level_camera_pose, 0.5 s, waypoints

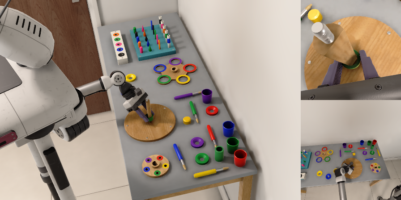R -131 1292 1322, 54 77 -35, -54 0 -84, 35. Base. Camera 1334, -6 67 74, 100 10 0
R467823581554577465446500416035 B500500500

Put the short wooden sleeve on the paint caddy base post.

R467827581554577465446500416050
